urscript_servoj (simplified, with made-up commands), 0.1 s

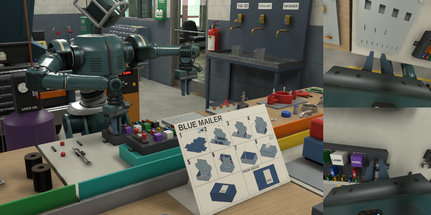R joints 84 35 -95 109 -98 83 -124, 413 -106 906, 1 0 -100, 32 -95 0, 13. L joints 79 78 -73 127 92 -96 47, 346 321 997, 0 0 -100, -2 -100 0, 20. Torso joints 406. Base. Camera 1672 -718 1431, -79 53 -29, 56 83 0
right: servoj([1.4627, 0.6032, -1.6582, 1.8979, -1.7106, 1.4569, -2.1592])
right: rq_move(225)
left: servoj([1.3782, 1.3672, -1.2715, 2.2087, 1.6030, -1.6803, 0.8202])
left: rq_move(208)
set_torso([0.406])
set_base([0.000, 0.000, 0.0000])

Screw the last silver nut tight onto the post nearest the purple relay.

right: servoj([1.4623, 0.6025, -1.6577, 1.8980, -1.7104, 1.4567, -2.1509])
right: rq_move(190)
